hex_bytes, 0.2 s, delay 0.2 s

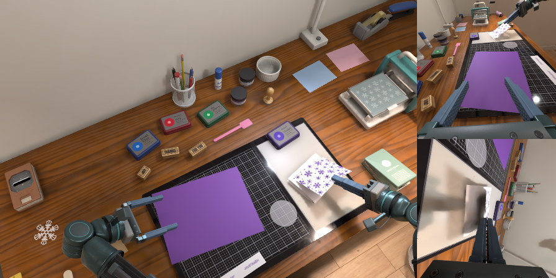R 376 918 382, -57 53 63, -36 -85 39, 1. L -113 909 283, 76 50 42, 49 -1 -87, 80. Camera 995, 0 87 49, 100 0 0

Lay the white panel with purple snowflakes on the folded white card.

80A7B882A86A8027FCFFF800800800800800800016
